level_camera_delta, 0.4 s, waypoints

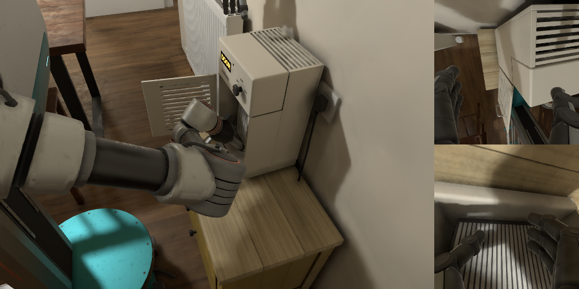R 66 706 709, 50 79 35, -58 0 82, 60, tips 0 -40 145, 23 38 146, 0 37 146, -23 38 147. L 63 352 912, 10 96 -25, 18 -26 -95, 126, tips 0 76 145, 23 -74 147, 0 -74 147, -23 -74 147. Base. Camera 782, 0 71 70, 100 0 0

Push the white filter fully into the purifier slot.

R442460479500500500516t500493500i500508500m500508500r500508500 L500500500 B500500500
